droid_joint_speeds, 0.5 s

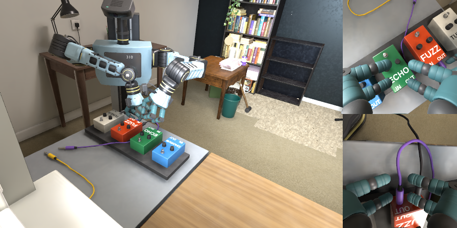R joints 116 6 -112 93 105 -59 33, 456 86 777, 21 19 -96, 62 73 28, 25, tips 19 -21 109, 19 19 109, -19 20 109, -19 -20 109. L joints 96 34 -80 68 -69 80 -133, 600 110 872, 11 -52 -85, -98 -22 0, 23, tips 19 20 109, 19 -20 109, -19 -21 110, -19 21 110. Torso joints 473. Base. Camera 1324 83 1324, -85 15 -50, 13 99 6

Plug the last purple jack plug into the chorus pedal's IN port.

[0.24, 0.09, 0.25, -0.10, 0.28, -0.35, -0.15, 0.79, 0.000, 0.004, 0.001, 0.000, -0.002, 0.000, 0.000, -0.002, 0.000, 0.000, 0.002, 0.000, 0.00, 0.00, 0.00, -0.01, 0.00, 0.00, 0.00, 0.79, 0.000, 0.000, 0.000, 0.000, 0.000, 0.000, 0.000, 0.000, 0.000, 0.000, 0.000, 0.000, 0.001, 0.000, 0.000, 0.000]
